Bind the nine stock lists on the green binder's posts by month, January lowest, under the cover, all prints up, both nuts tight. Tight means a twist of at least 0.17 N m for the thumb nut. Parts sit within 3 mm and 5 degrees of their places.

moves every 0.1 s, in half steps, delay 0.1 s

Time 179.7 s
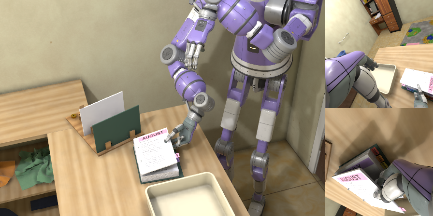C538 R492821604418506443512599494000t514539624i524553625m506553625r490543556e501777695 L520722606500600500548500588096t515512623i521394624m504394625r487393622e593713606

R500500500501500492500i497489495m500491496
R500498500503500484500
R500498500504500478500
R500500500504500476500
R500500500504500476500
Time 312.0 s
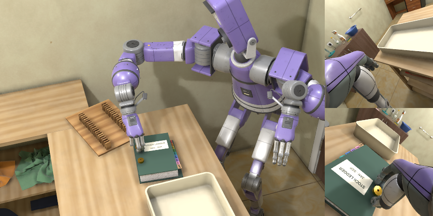C538 R463824603500600500545500411032t515523624i523571625m507570626r490540566e457774695 L592789555500600500532500595096t515512623i521394624m504394625r487393622e667776581

R500500498500396500500e505508411
R500500500500396500500
R500500498500396500500
R502502500502402500500e523496399
R502502500502420502500
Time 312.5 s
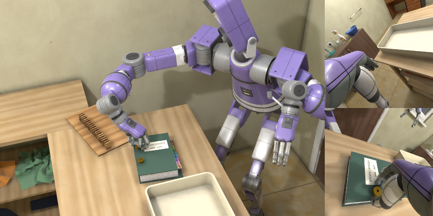C538 R463824603501600499599499484032t515523624i523571625m507570626r490540566e460776670 L592789555500600500532500595096t515512623i521394624m504394625r487393622e668776582

R500502500502440502500t500505500i500496500m500494500
R498504500502460502500
R498502500500476502500t500505500i500496500m500494499
R500500500t500504500i500496500m500494499
Rt500504500i500496500m500494500
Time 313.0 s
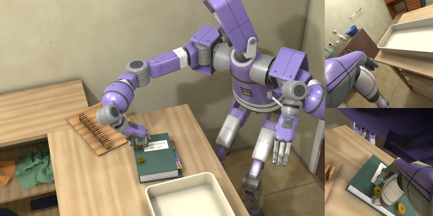C538 R463824603501600500597500526023t516528624i523566625m507564625r490540566e463775661 L592789555500600500532500595096t515512623i521394624m504394625r487393622e668776582

Rt499499500i500496500m499500500
Ri500496500
Ri500496500m500501499
Ri500495500
Rt500505499i500499499m500498499
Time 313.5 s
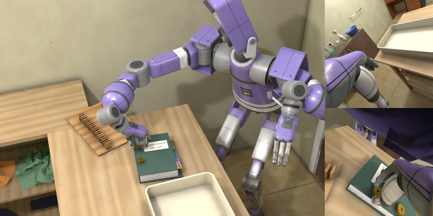C538 R463824603500600500597500525021t515527625i524561626m506564625r490540566e463775661 L592789555500600500532500595096t515512623i521394624m504394625r487393622e668776582

R500500500500512500500t501510498i499497499m500496499r500500498
R498500500500538500500t501510498r500500497
R500500500500566500500t501510498i499496499m500496499e477500559
R500500502500592500500t501510497i499494498m500495498r500500497
R500500502500606500500t501512497m500493498r500500497
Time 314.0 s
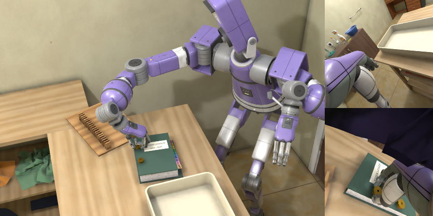C538 R463824603500600500600500492018t515529624i524561625m506563625r490540563e459776673 L592789555500600500532500595096t515512623i521394624m504394625r487393622e668776582

R500500502500610500500t502514496i499493497m500493497e481494608
R500500502498608500500t503515495i499492497m499491496r500500497
R500500502498606500500t503517495
R500500502498602498500r500501497
R500500502498596500500i498492497m500491496
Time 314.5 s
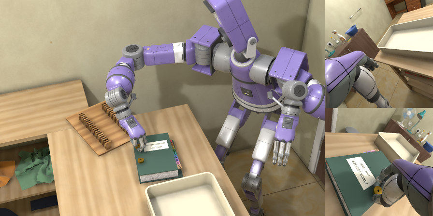C538 R463824603500600501549501413016t514531624i524561625m506563625r490540559e457774697 L592789555500600500532500595096t515512623i521394624m504394625r487393622e668776582

R500500502498588500500t504516495i498491497r500501498
R502500502500586500500
R502500500500588500500
R500500500500592500500t504515495m500490496r500501499
R500500500500598500500
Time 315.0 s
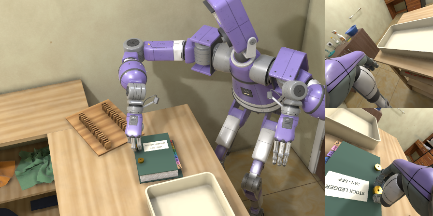C538 R463824603501600500470500405016t514532624i524561625m506563625r490542557e457773700 L592789555500600500532500595096t515512623i521394624m504394625r487393622e667776582

R500500500502604502500
R500500500502592502500
R502500500502572502500
R502500502502540502500
R500500502502514502500
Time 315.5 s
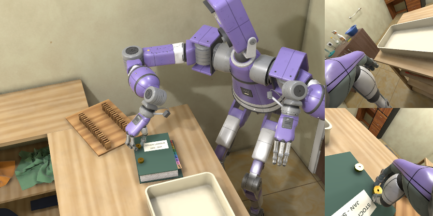C538 R463824603500600499412500452016t515531624i524561625m506563625r490543556e457775686 L592789555500600500532500595096t515512623i521394624m504394625r487393622e667776582

hold
hold
R502498500502494500500t502511497i498493498m500493498
R502498500502490500500t500503499i499498499m500498499
R500496500500488500500t500499500i500501500m500501500
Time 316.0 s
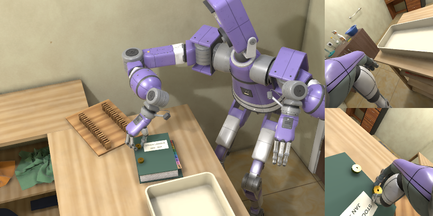C538 R463824603500600499412500453016t516531624i524562625m506563625r490543556e457775686 L592789555500600500532500595096t515512623i521394624m504394625r487393622e667776582

R500496500500486500500t500499500i500501500e500490510
R500496500500474500500t500498500i500501500m500501500
R500498500500456500500t500498500i500502500m500502500
R502502502502426500500t500494500i500506500m500505500r500499502
R500502502502402500500t500495500i500506500m500506500r500499505
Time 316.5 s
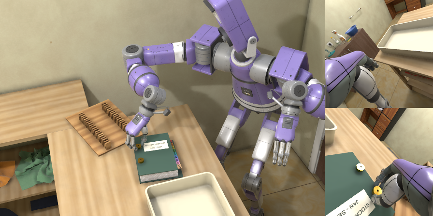C538 R463824603500600500428500431022t515528624i524565625m506566625r490543556e457774694 L592789555500600500532500595096t515512623i521394624m504394625r487393622e668775582

R498500502500398500500m500504500r500499505
R498498500498404500500r500499506
R498498500498410500500r500499505
R498500500498412500500r500499504
R498500500498410500500e497502473
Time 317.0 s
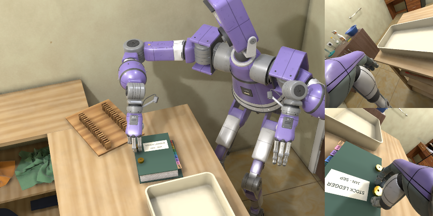C538 R463824603500600501506501400032t515524624i524570625m506570625r490540564e457774701 L592789555500600500532500595096t515512623i521394624m504394625r487393622e668775582

R500500500500402500500r500500501
R500498500500394500500r500500501
R500500498500388500500
R500502498500386500500e510506396
R502502500500398500500
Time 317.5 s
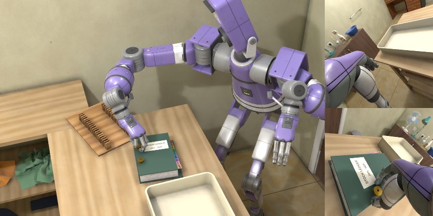C538 R463824603500600500583500445032t515523624i524570625m506570625r490540566e458777682 L592789555500600500532500595096t515512623i521394624m504394625r487393622e668776582

R502500500502414500500i499499500m500499500
R500502500502440502500t500504500i499495500m500495500
R500502500502460502500
R500502502502478502500i500495500m500495500
Rt500503500i500495500m500495500
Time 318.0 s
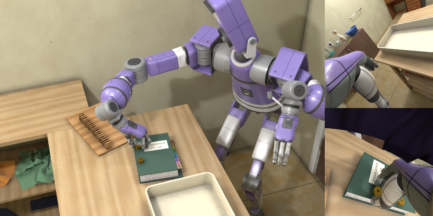C538 R463824603501600500600499502024t515527624i523566625m506566625r490540566e461777667 L592789555500600500532500595096t515512623i521394624m504394625r487393622e667776582

R500500500t500503500i500495500m500495500
Rt500503500i500495500m500495500
Rt499499500m500500499
Rt500505499i500497499m500497498r500500499
Rt501513497i499495498m500494497r500500497
Rt501519494i499492496m500491496
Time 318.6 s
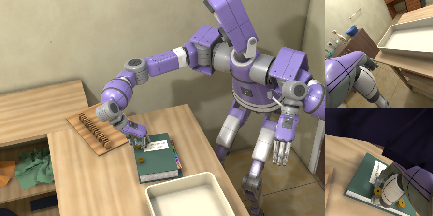C538 R463824603500600500600500504019t516528624i524561626m506562625r490540566e461777667 L592789555500600500532500595096t515512623i521394624m504394625r487393622e668776582

R500500500500520500500r500500497
R500500500500546500500t501518495i498491497m499490497r500500497e486496544
R500500500500576500500t501514496i498493498m499491497
R498500500498598500500t501515496r500500497
R498500500498610500500t502517495i499491497m499490496r500500497
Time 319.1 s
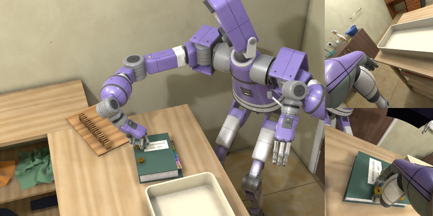C538 R463824603499600501593501464016t515530624i524560625m506562625r490540561e458777681 L592789555500600500532500595096t515512623i521394624m504394625r487393622e668776582

R498500502498612500500e493486602
R498500502498606498500r500501498
R498500502498596498500i498491497r500501498
R498500502500592500500
R500502502500592500500
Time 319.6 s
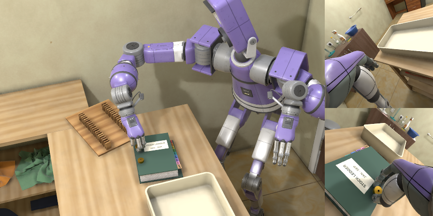C538 R463824603501600500526500403016t516531624i524560625m506562625r490541557e457774700 L592789555500600500532500595096t515512623i521394624m504394625r487393622e668776582

R500502502500590500500r499501499
R500502502500592500500
R498502502502600502500
R500502502502606502500
R499502504500610500500e498504424
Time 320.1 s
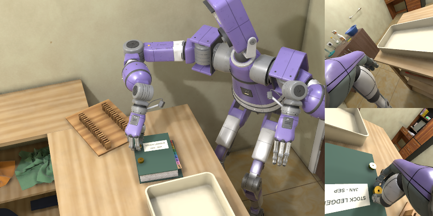C538 R463824603501600500444500417016t516531624i524561625m506562625r489542556e457774695 L592789555500600500532500595096t515512623i521394624m504394625r487393622e667776582

R499500504500604500500
R499500504502586502500
R499500504504558503500
R501500504504528501500
hold
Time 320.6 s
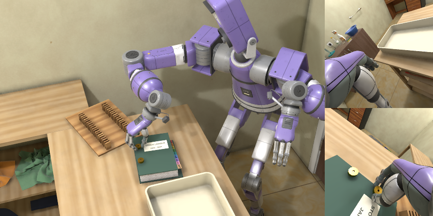C538 R463824603500600499403500476016t516531624i524561625m506562625r489542556e458776679 L592789555500600500532500595096t515512623i521394624m504394625r487393622e667776582

hold
R501500504502496500500t500512497i498492498m500492497r500501500
R501498504502492500500t500504499i499497499m500497499
R501498504502488500500t500499500i500501500m500501500r500499500
R499498504502486500500t500499500m500501500r500499500
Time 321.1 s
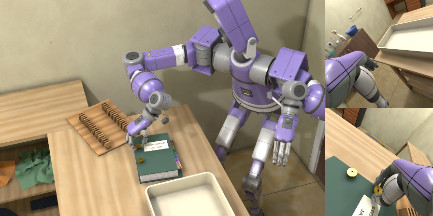C538 R463824603500600499404500474017t517530624i524562626m506563626r489543556e458776680 L592789555500600500532500595096t515512623i521394624m504394625r487393622e667776582

R500498502502478500500t500498500i500501500m500501500
R500498502500462500500t499498500i500501500m500502500
R500500502500436500500t499494499i500506499m500506499r500500502e494490562
R500500502500412500500t499495500i499507499m500506499r500499505
R500500500500400500500r501499505
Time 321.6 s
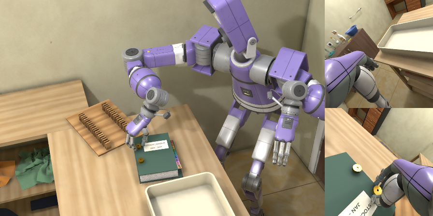C538 R463824603500600500421500439027t516526624i524567625m506568625r489542557e457774692 L592789555500600500532500595096t515512623i521394624m504394625r487393622e667776582

R500500500500396500500i499502500r501499506
R498500500498400500500t499500500r500499505
R498500500498408500500i500499500r500499504e502492521
R498500500498410500500
R498498500498412500500m501500500r500500501
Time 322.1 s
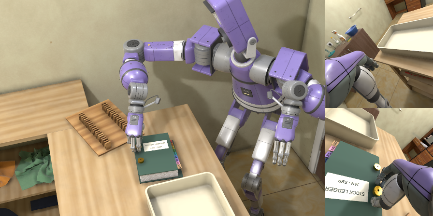C538 R463824603500600500497500400032t515523624i523571625m506571625r490540565e457773701 L592789555500600500532500595096t515512623i521394624m504394625r487393622e668776582

R498500500500406500500
R500500500500400500500
R500500498500396500500
R500500498500396500500e503510407
R500500500500394500500
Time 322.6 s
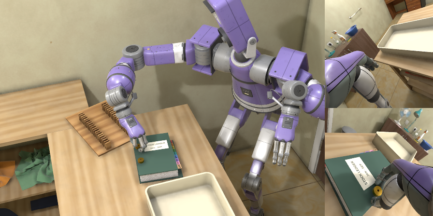C538 R463824603500600500575500433032t515523624i524570625m507571625r490540566e457777686 L592789555500600500532500595096t515512623i521394624m504394625r487393622e667776582

R502500500500394500500
R502502500502404500500e523494401
R500502498502418502500
R498502500502438502500t500504500i500496500m500496500
R500502502502458502500
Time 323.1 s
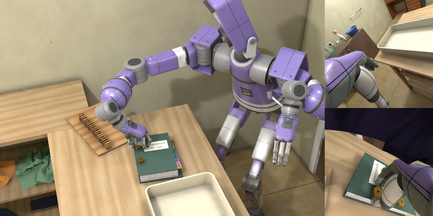C538 R463824603501600500599499511032t515524624i524570625m507571625r490540566e463776663 L592789555500600500532500595096t515512623i521394624m504394625r487393622e668776582

R500502502500476502500i500496500m500495500
R500502500500490502500t500503500i500496500m500495500
Rt500498500i500496500m500495500
Rt500498500i500496500m500495500
Ri500496500m500495500
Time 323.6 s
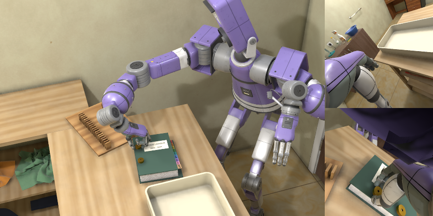C538 R463824603500600500596500527022t515526624i524563625m507563625r490540566e464776661 L592789555500600500532500595096t515512623i521394624m504394625r487393622e668776582

Ri500496500m499500500
R498500500i500496500
R498500500i500499500m500499499
R498500500500512500500t501507499i499497499m500495499
R500500500500538500500t501514497i499494497m500492497r500500497
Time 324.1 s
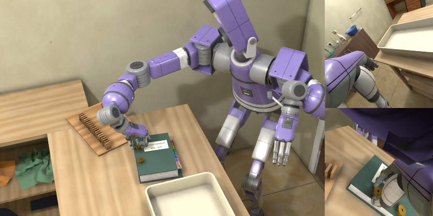C538 R463824603500600500597500526021t515525624i524561626m506562625r490540566e463776661 L592789555500600500532500595096t515512623i521394624m504394625r487393622e668776582

R498500500500566500500t502519495i498491497m499490496e478502563
R498500500500592500500r500500497
R498500502500608500500m499489496r500500497
R498500502498612500500i499491497m500489496e481494612
R498500502498612500500t501515496r500500497
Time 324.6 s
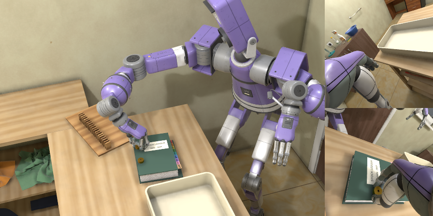C538 R463825603499600501589501454016t515529624i523560625m506561625r490540561e457777684 L592789555500600500532500595096t515512623i521394624m504394625r487393622e668776582

R498500502498608500500r500501497
R498500502498602498500
R497500504498594498500
R499500504500590500500m499488495r500501498
R499502504500588500500e501486516
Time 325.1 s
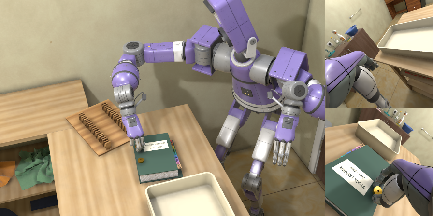C538 R463825603500600500518500402016t515530624i524560625m507562626r490541558e457774701 L592789555500600500532500595096t515512623i521394624m504394625r487393622e668776582

R501502504500590500500e500500500
R499500504500592500500r500501499e500522480
R499502504500602500500
R500502502500606500500
R500500502500594502500
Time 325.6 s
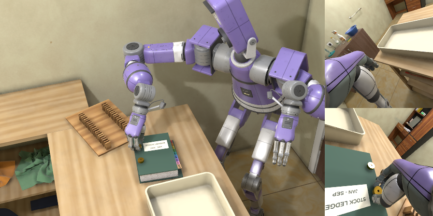C538 R463825603501600500437500423016t515530624i524560625m506562626r490543556e457777694 L592789555500600500532500595096t515512623i521394624m504394625r487393622e667776581

R501500504502570502500
R501500504502540500500
R502500502502516500500
hold
hold
